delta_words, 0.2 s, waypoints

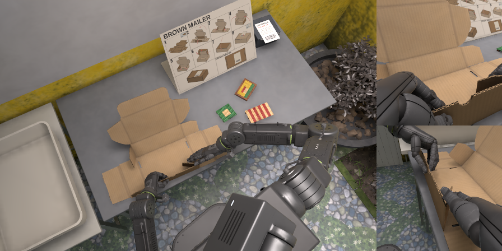R 81 1223 284, 2 81 -58, -96 17 21, 25, tips 47 87 62, 23 121 80, 4 129 85, -15 121 82, -33 103 72. L -93 1216 236, 53 82 22, 36 1 -93, 0, tips 16 -32 103, 18 -41 105, 2 -41 104, -10 -41 101, -22 -40 91. Base. Camera 2050, 0 93 36, 100 0 0

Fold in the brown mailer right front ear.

R right 30 down 7 away 17 tipaway 7 cw 3 tipleft 1 close 1t500500500i500500501m500500500r500500500l500499499 L right 1 down 9 near 1 tipnear 1t504464476i498521487m502510494r501503499l500501499 B500500500
